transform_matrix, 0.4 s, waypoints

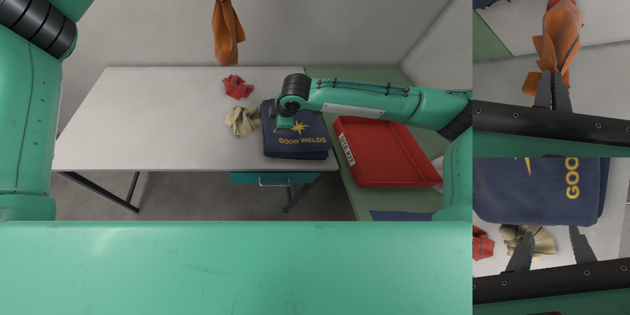R 579 -152 962, 34 1 -94, -94 -1 -34, 48. L 792 51 1297, 44 -23 -87, 44 90 -1, 3. Base. Head 0 58. Camera 124 0 1452, 53 0 -85, 0 -100 0
right matrix: 0.015 -0.939 0.344 0.579 -1.000 -0.014 0.006 -0.152 -0.001 -0.344 -0.939 0.962; gripper: 0.048
left matrix: -0.782 0.437 0.444 0.792 0.372 0.899 -0.229 0.051 -0.500 -0.014 -0.866 1.297; gripper: 0.003
base: 0.000 0.000 0.000
head: 0.001 1.011

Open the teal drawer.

right matrix: 0.015 -0.939 0.343 0.580 -1.000 -0.014 0.006 -0.151 -0.001 -0.343 -0.939 0.962
left matrix: -0.781 0.438 0.445 0.793 0.373 0.899 -0.230 0.052 -0.500 -0.014 -0.866 1.296; gripper: 0.000
base: -0.048 0.070 0.001
